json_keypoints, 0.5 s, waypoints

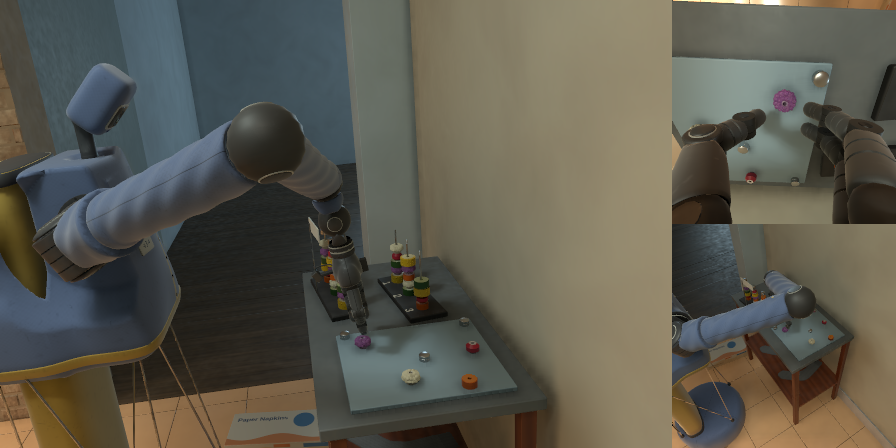R 658 -149 91, 15 -1 -99, 1 100 -1, 48, tips 0 -36 177, 15 35 178, -15 35 178. Base. Camera 555 -1371 736, 5 95 -31, 99 -8 -9
{"arm": {"points": [640.6, -148.2, 210.2, 658.0, -183.2, 91.8, 658.7, -115.4, 91.2], "thumb": [0.0, -35.9, 176.9], "index": [15.2, 34.5, 178.2], "middle": [-15.2, 34.5, 178.1]}, "base": [0.0, 0.0, 0.000]}

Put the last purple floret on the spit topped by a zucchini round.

{"arm": {"points": [642.3, -151.0, 176.6, 658.3, -186.1, 58.0, 659.7, -118.0, 57.6], "thumb": [0.0, -36.0, 176.9], "index": [15.2, 34.6, 178.2], "middle": [-15.2, 34.6, 178.0]}, "base": [0.0, -0.1, 0.000]}
